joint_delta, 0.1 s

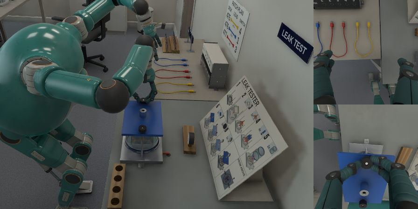R joints 116 67 -66 118 -76 96 -108, 435 -137 169, 0 -1 -100, 99 12 0, 18, tips 0 -18 144, 12 18 146, -12 18 145. L joints 127 88 -77 125 -88 81 -27, 502 220 220, 39 -4 -92, -8 -100 1, 126, tips 0 84 140, 12 -83 142, -12 -82 141. Torso joints 359. Base. Camera 437 -1021 775, 5 81 -58, 100 -2 6

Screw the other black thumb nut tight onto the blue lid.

R527505472493512486767485t500536476i500470485m500471486 L503501502499503503499500t500500500i500499499m500500500 T498 B500500500
